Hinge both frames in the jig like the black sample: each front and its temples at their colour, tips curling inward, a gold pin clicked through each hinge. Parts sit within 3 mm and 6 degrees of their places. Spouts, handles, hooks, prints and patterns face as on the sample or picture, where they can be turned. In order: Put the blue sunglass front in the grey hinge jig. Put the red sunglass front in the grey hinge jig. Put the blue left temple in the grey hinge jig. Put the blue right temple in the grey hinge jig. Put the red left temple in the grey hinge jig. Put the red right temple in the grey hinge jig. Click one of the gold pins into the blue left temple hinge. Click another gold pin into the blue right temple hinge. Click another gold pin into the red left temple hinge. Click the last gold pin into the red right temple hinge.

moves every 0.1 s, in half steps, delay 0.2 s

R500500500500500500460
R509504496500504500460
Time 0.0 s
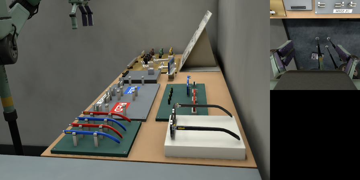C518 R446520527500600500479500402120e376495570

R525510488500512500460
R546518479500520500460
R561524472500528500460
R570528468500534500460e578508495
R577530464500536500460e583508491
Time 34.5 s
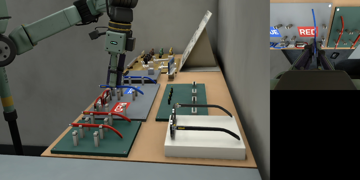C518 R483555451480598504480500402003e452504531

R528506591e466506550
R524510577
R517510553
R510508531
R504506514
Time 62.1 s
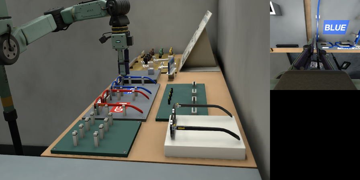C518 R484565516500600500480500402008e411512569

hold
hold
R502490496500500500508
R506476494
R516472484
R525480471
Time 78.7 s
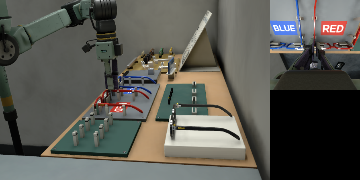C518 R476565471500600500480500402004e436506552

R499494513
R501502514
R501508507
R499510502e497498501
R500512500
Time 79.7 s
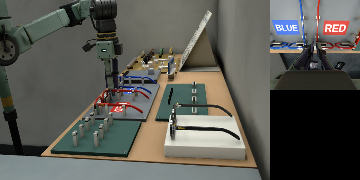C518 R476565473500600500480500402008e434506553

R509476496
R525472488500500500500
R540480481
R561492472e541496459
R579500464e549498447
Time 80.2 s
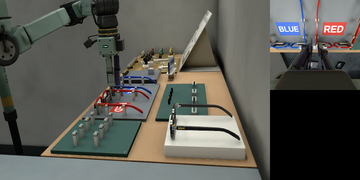C518 R480560472500600500480500402016e437504550

R592502457e554500439
R595502456
R596502454
R595504456
R583512461e541514434
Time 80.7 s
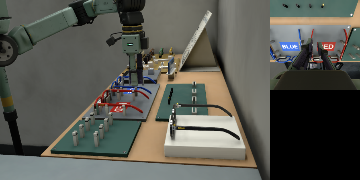C518 R499560462499600500480500402016e449505537

R567520469e531512444
R546522479
R526520489
R514512496
R505506498
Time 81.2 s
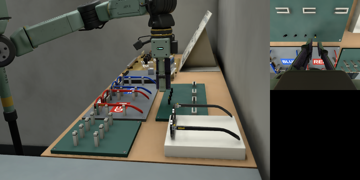C518 R519564453499600500480500402016e460510520

hold
hold
hold
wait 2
R500510500
R498520499
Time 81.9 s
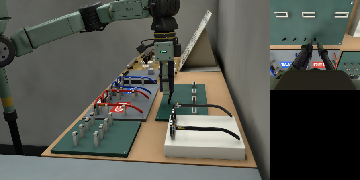C518 R520565453500600500480500402016e460510520

R498522499
R500518500
hold
R500504500
hold
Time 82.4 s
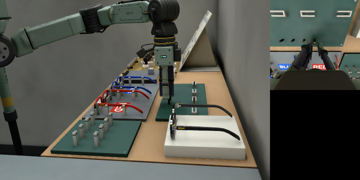C518 R520569453500600500480500402016e460512520

R500500500500500500484
hold
hold
hold
hold
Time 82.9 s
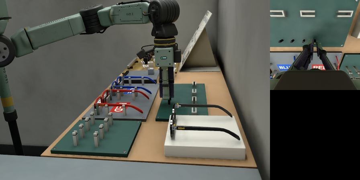C518 R520570453500600500480500402005e460512520

hold
R500492500
R500476500
R496460498e495476497
R487452495e495472497
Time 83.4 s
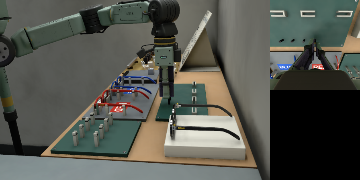C518 R520567453500600500480500402004e460512520

R470458493e489472508
R452478487
R433488481
R419496478
R407498474e483484523
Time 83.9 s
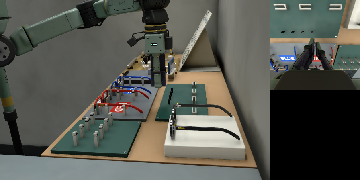C518 R510559450501600500480500402004e457506523

R405498473e483480518
R404498475e488484514
R403500474e490488510
R411502474e493488505
R425506479e495490502
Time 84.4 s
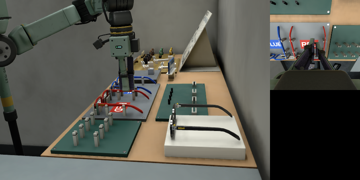C518 R485558443501600500480500402004e453501528

R442506484
R462506490
R479504493
R491502495
hold
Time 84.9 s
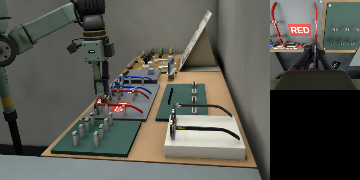C518 R471560439500600500480500402004e452500528

R500500500
hold
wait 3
R487506502e504518505
R475512504e508534511
R477512505e506528510
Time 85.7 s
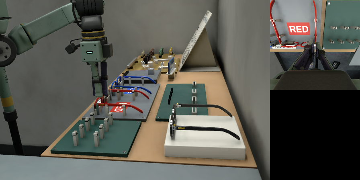C518 R470560439500600500480500402004e453501528

R486512504
R493512501
R498512499
R500510500
R500508500
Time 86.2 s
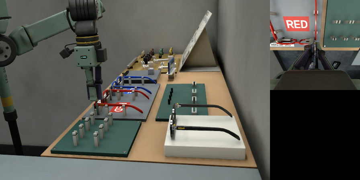C518 R466564440500600500480500402004e454506529

R500506500
hold
hold
hold
R500500500500500500510
R500500500500500500503
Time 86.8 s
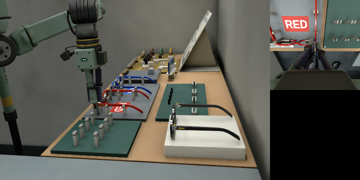C518 R466565440500600500480500402004e454506530

R500496500
R500488500
R498486495
R495494488
R493502487
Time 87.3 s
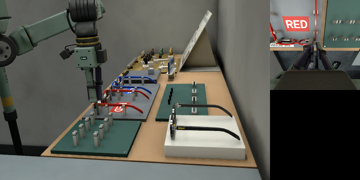C518 R466563440500600500480500402008e454505529

R495508493
R499510497
R500512500
R500510500
hold
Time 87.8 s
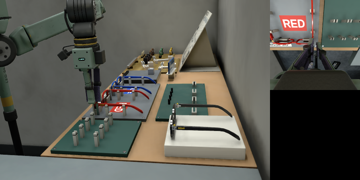C518 R465565438500600500480500402008e455506528

hold
hold
R500490500500500500508
R500472500
R505452503e490474501
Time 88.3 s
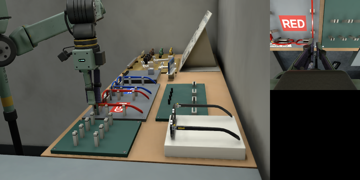C518 R465564438500600500480500402010e455506528

R510438510500500500535
R520436518
R529438525
R541440534
R547442539
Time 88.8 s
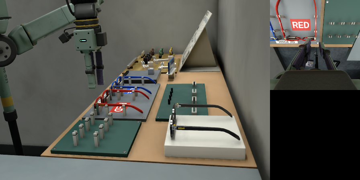C518 R469549441500600500480500402035e452500529

R543450537e484482512
R537458532
R526472523
R516484513500500500500
R508492507
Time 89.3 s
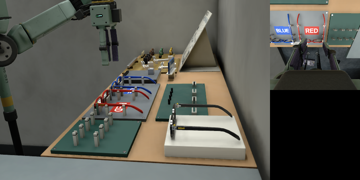C518 R480536450500600500480500402050e448497532

R504496502
hold
R500500500
hold
hold
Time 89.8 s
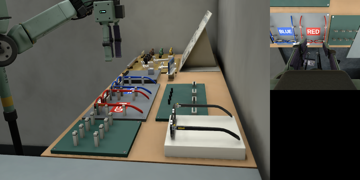C518 R481535451500600500480500402050e448497532

hold
hold
hold
hold
hold
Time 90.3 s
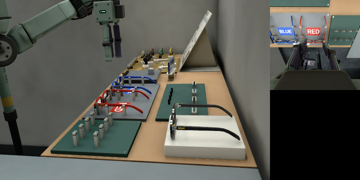C518 R481535451500600500480500402050e448497533

done
